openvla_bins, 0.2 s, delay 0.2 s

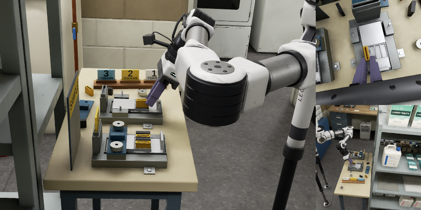R -18 -14 1056, -51 77 38, -4 -46 89, 9. Base. Camera 511, 5 -90 -44

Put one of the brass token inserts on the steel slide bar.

128 131 130 128 128 128 0 128 128 128
